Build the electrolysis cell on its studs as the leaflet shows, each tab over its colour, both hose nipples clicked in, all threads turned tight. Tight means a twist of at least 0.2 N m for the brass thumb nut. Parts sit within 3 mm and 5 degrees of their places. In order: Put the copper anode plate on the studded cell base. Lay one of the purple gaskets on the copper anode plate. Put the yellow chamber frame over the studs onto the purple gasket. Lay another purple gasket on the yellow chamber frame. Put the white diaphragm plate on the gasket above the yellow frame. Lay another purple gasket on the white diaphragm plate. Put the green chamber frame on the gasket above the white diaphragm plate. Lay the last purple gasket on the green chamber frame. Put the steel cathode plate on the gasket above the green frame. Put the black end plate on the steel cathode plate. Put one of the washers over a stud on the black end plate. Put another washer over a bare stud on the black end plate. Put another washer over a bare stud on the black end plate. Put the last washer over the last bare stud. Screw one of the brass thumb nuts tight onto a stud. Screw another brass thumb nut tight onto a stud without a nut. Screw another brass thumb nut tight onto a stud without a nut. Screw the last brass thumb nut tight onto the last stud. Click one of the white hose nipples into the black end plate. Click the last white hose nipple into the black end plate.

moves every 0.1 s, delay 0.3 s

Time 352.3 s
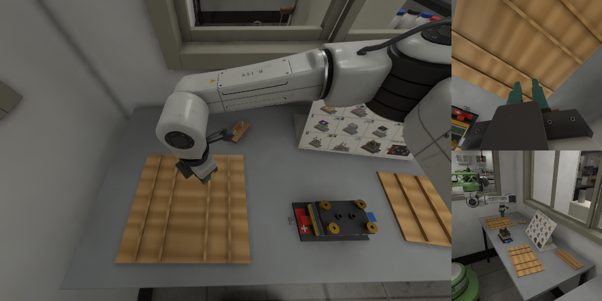C559 R485610293500600500431500572024e565531293

R524506550500507500500
R523506550501507500500
R522506548501506500500
R521505545500506500500
R517504536500504500500
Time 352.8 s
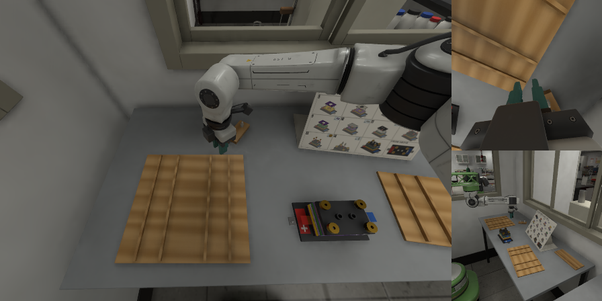C559 R498614321500600499440500580024e572534291

R511502525501502500500
R505501513
hold
hold
hold
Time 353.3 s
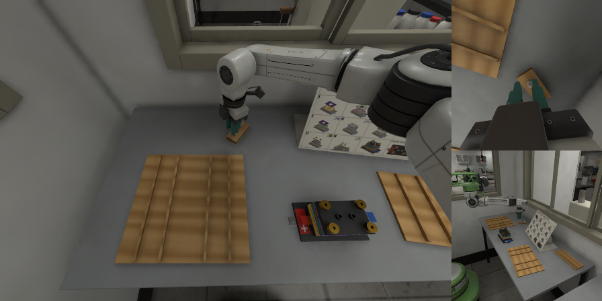C559 R508616342500600499448501585024e570537291

hold
hold
R505507502
R508515504
R506520503
R502521501
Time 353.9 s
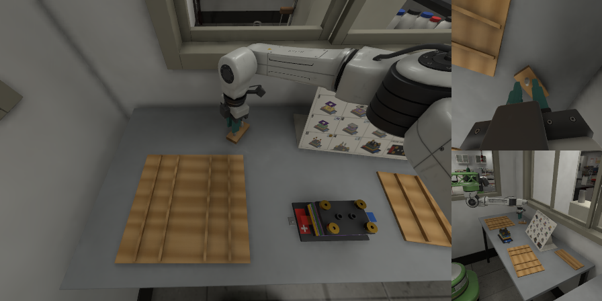C559 R508616343500600500448500585024e570537292

R500518499
R500512499
hold
R500501500
hold
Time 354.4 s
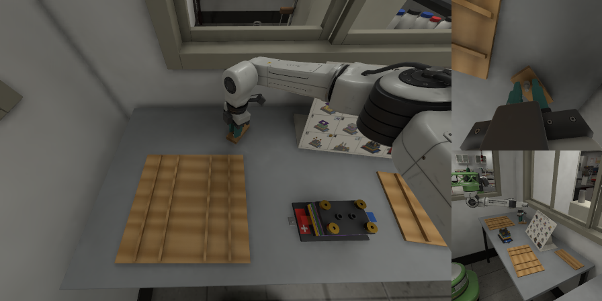C559 R510626344500600500448500585024e569543291

hold
R500499500500500500476
hold
hold
hold
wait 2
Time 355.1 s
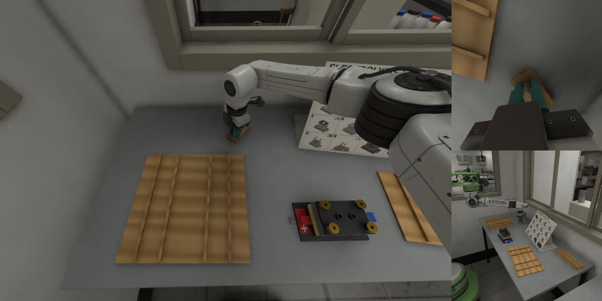C559 R510627344500600500448500585015e569544291

R500494500
R501484499
R506476494500501500500
R514474485500503500500
R523477475499506500500
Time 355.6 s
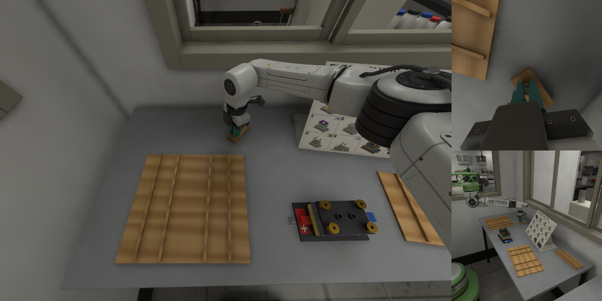C559 R510626344500600500448500585012e569543291

R531481466499507500500
R536484460499508500500
R537485459499508500500
R537486459499508500500e546488474
R538485459499508500500
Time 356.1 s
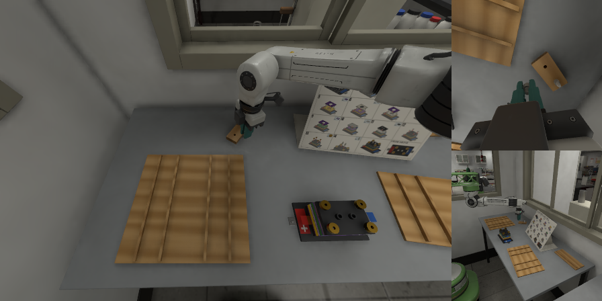C559 R522614332500600501455499589012e584534287

R538484459499508500500
R537485458499508500500
R537487458499509500500
R538488458499509500500
R539491458499508500500
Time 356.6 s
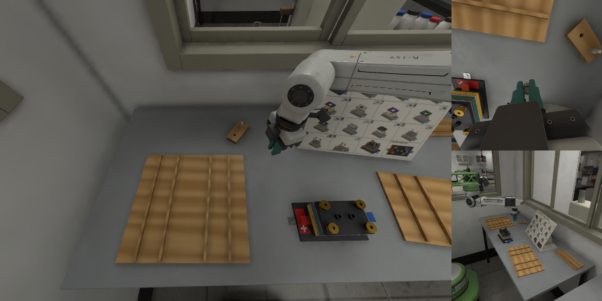C559 R542606310500600500469500595012e609526273

R539494458499508500500
R539497458500508500500
R538499457500508500500
R538499458499508500500
R537499459499508500500
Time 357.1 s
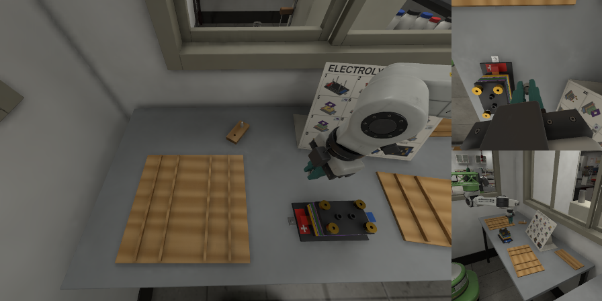C559 R562601287500600500484500599012e628519249

R532500464499506500500
R524500473500503499500
R515500484500501499500
R506500493
hold
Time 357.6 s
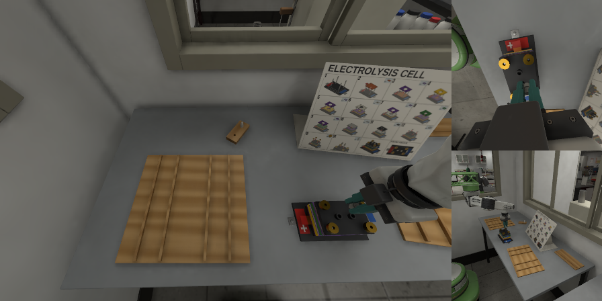C559 R581601267500600500497500600012e640515218

hold
R502506500
R504512500
R504514500
R503513499
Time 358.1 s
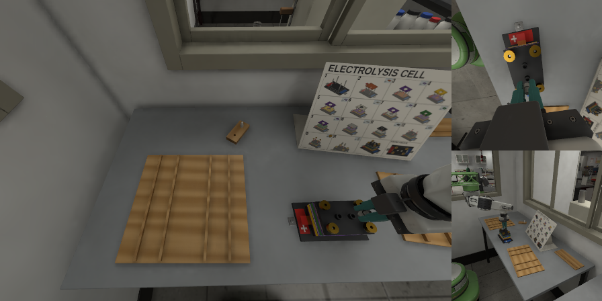C559 R584601264500600500498500600012e641513212

R502508500
hold
R500502500
R500504500
R500505500
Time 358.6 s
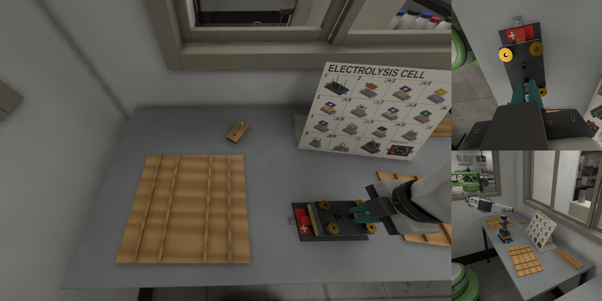C559 R586607264500600500498500600012e641518211

R500505500
R501506499
R501506499
R501506499
R501508499
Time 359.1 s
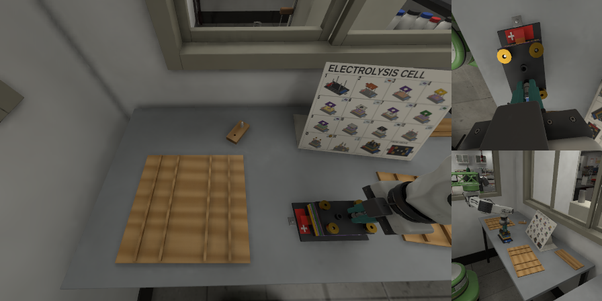C559 R585610264500600500498500600012e641519212

R501510499
R501511499
hold
hold
hold
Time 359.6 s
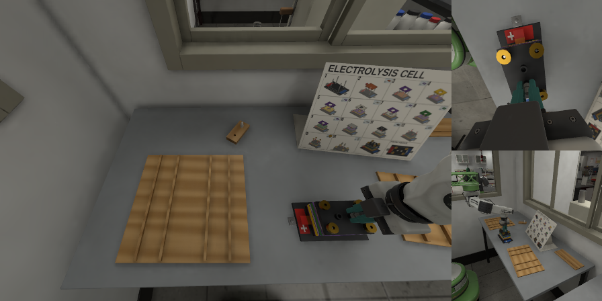C559 R582610265500600500499500600012e638520212

R501507499
R501504499
R501501499
R501498499
R501497499
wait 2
R500500500500500500500
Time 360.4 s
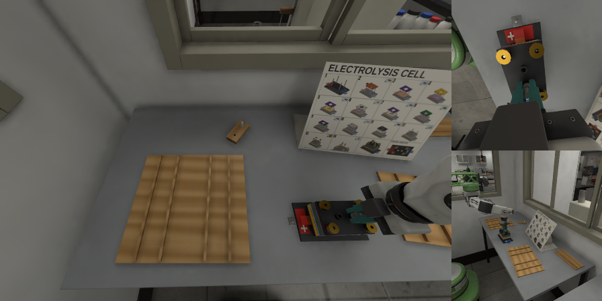C559 R585610264500600500498500600012e641520212

hold
hold
hold
R500500500500500500512
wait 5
R500494499
R500482499
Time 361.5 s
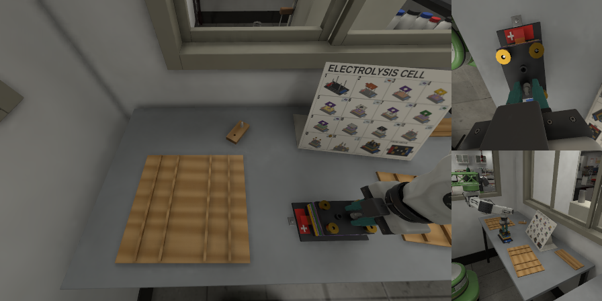C559 R585610264500600500498500600024e641520212

R499473502
R493473510
R486480518
R478490528
R472498536
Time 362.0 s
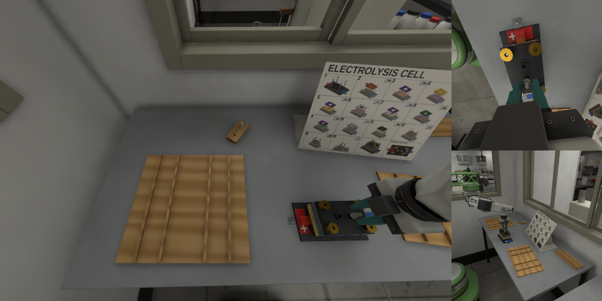C559 R585604264500600500498500600024e641515211

R468502541
R467504543
R467505544
R466507544
R466509543
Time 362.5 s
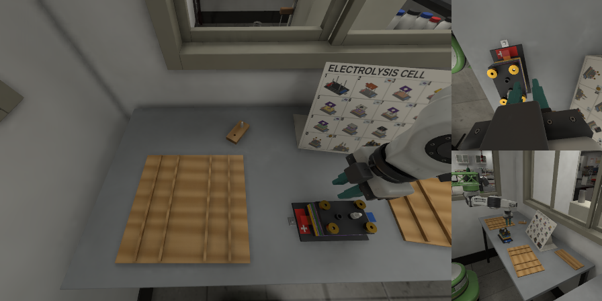C559 R573599280500600500498500600024e636515233

R467510543
R468511543
R468511544
R467512544
R467511543
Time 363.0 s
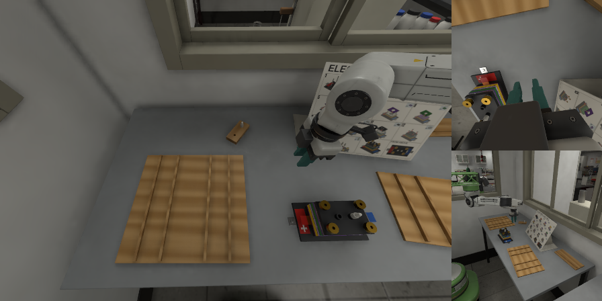C559 R555603304500600499498501600024e621521260

R467511543
R468511544
R468512544
R468511543
R469511542
